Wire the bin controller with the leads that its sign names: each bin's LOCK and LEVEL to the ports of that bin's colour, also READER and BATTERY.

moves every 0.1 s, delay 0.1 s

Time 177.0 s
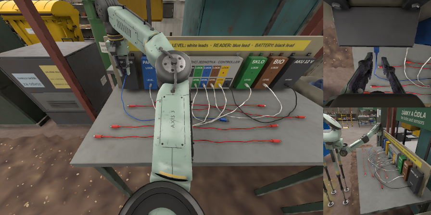C542 R450559388500600508600500499023e507533322 E500542

R533495478499513500500e539498490
R541499482499517500500e540503490
R545501485499518500500e540501486
R546501485499518500500e538498482
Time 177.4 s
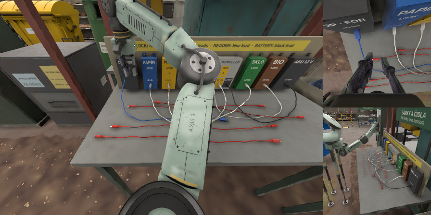C542 R463556378501600508598500480023e523531317 E500542

R545500484499518500500e536497479
R544501485499518500500e534497478
R545501485499519500500e532498477
R545502485499519500500e531499475
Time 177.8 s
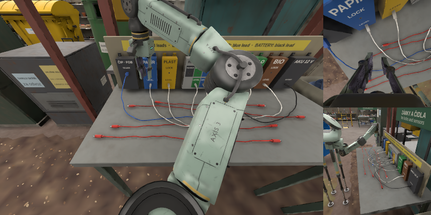C542 R483556371503600507589501454023e540530307 E500542

R545502485499518499500e528499474
R544502484499517499500e526499474
R544503484499518500500e526500472
R545506485499519500500e525502471
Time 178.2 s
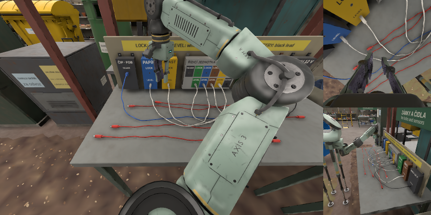C542 R502557363505600506573500432023e553530295 E500542

R545511485499518500500e524504471
R544516485500518500500
R545519484500518500500
R544520484499517500500
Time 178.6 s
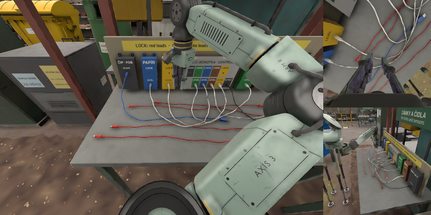C542 R522562356506600504551500414023e564532282 E500542

R545522484499518499500
R544520485500518499500
R543516485500518500500
R545514485499518500500e515516477
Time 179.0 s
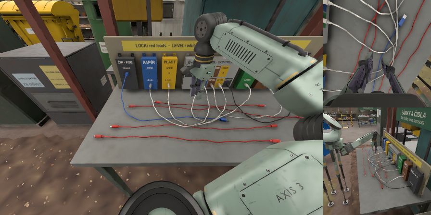C542 R541571349507600502526500403023e573537269 E500542

R544511485499518500500e512515479
R544509485500518500500
R543508484500518499500
R541508485500517499500e503498477
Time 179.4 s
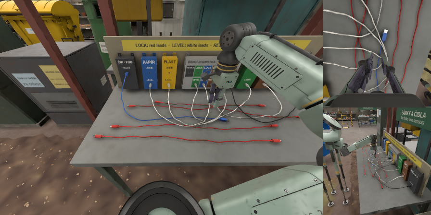C542 R561576342506600500498500400023e578543259 E500542

R535509488500514500500e501496481
R527508491500511500500e501499487
R514507495
R505505498500502499500
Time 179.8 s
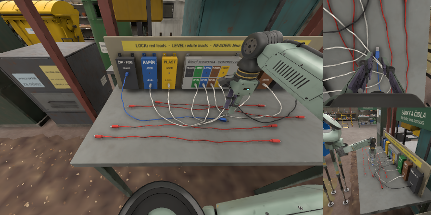C542 R576580336506600498476500403023e579543250 E500542

R501502500
hold
hold
R505505499500499501500
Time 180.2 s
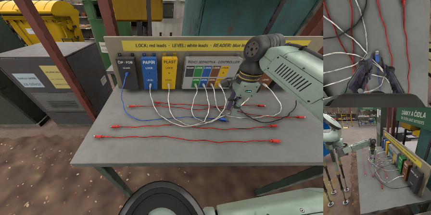C542 R577581335507600498474500403023e579544250 E500542

R511511498500499502500
R515518497501499503500
R514522497501498502500
R508525498500499501500
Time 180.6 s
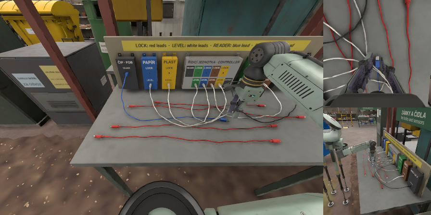C542 R582587334504600499476500403023e581547248 E500542

R502523500e503509497
R498518500
R495511500
R490505502
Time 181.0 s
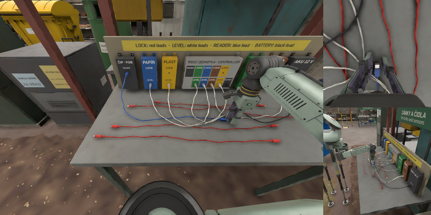C542 R583596334503600499476499403023e583552246 E500542

R486502504
R483500504
R482500504
R482500504
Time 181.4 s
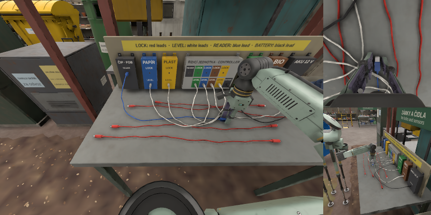C542 R577597336503600499476500403023e583553248 E500542

R482500504e498495505
R485500503
R490500502
R495500501
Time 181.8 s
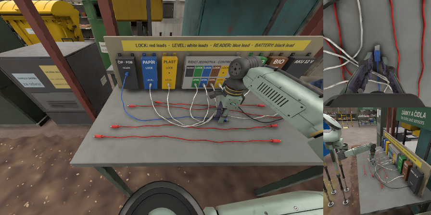C542 R570597337504600499477500403023e582551250 E500542

hold
hold
hold
R501500500500500499500
R503500500
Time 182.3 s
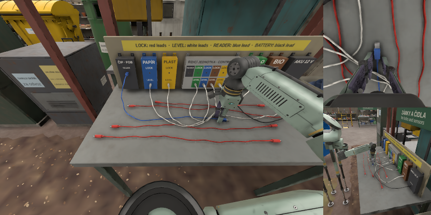C542 R569597337503600499476500403023e582551250 E500542

R503500500500500498500
R502501499499500498500
R501501499499500498500
R501501500
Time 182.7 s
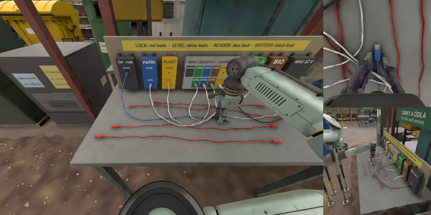C542 R570597337506600498477500403023e582550251 E500542

hold
R501501500500500500477
hold
hold
hold
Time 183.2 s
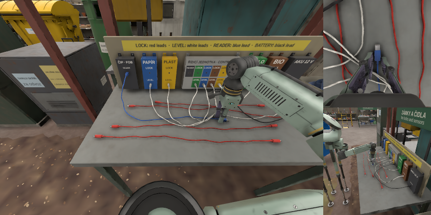C542 R570597337507600498477500403019e582550251 E500542

hold
hold
hold
hold
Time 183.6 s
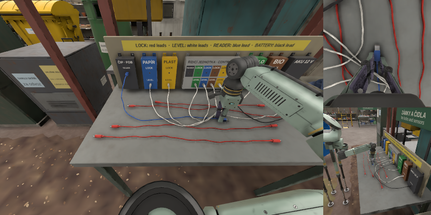C542 R570597337507600498476500403014e582550251 E500542

R499495500
R497489500500499500500
R495479502500495500500
R493471503500491500500
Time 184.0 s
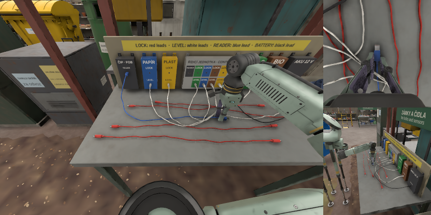C542 R569594337507600498478500402014e581549251 E500542

R491469506500487500500e494486509
R491471508500484500500e494488511
R492476510500482500500e495493513
R492480512500481500500e496496515
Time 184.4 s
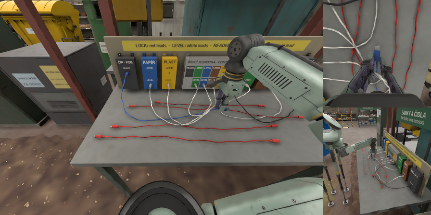C542 R566581340507600500499500400014e579544255 E500542

R492482512500481500500e496496515
R492482512500481500500e495495515
R493482512500481500500
R493482512500482500500
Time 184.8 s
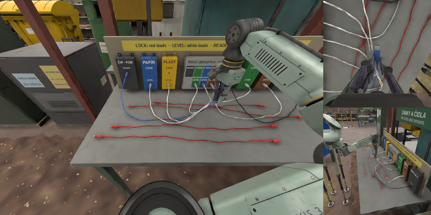C542 R562572346506600502528500404014e577542261 E500542

R491483514500481500500
R490484514500481500500
R490486515500482500500
R490487516500482500500e491495517
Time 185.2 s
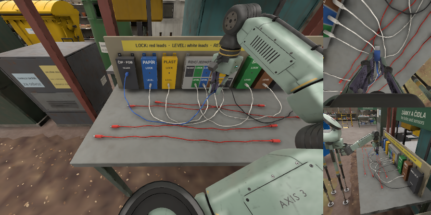C542 R559565352505600503554500416014e575541269 E500542

R490491517500482500500e491496517
R489495518500481500500e492499518
R487498520500481500500
R487500520501481500500
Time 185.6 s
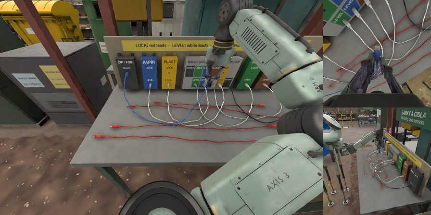C542 R554561360504600504576500435014e571540277 E500542

R488500519501482500500
R488500519500482500500
R487500520500481500500
R486501521501481500500
